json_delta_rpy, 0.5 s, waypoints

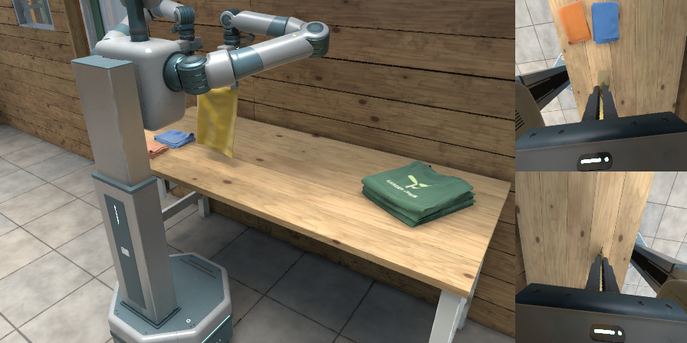R 355 -169 1180, 0 0 -100, -100 0 0, 5. L 356 75 1180, 0 0 -100, 100 0 0, 7. Base. Camera -887 -1212 1648, 70 53 -47, 59 -81 -3

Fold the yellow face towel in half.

{"right": {"position": {"x": 0.2, "y": -0.6, "z": 0.0}, "rotation": {"roll": 0.2, "pitch": 0.1, "yaw": 0.2}, "grip": 0.05}, "left": {"position": {"x": 0.2, "y": 0.7, "z": -0.1}, "rotation": {"roll": 0.5, "pitch": 0.7, "yaw": 0.2}}, "base": {"forward": 0.2, "left": 0.0, "turn_left": 0.0}}
